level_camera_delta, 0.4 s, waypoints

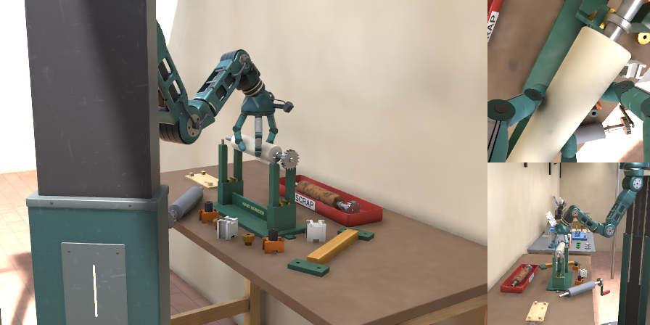R 40 360 1658, 0 100 0, -85 0 -52, 64, tips 0 -35 159, 38 22 153, -37 22 152. Base. Camera 574, 0 24 97, 100 -1 0

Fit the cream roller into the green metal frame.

R498585498501500499485t500539486i477486493m522487493 B500500500
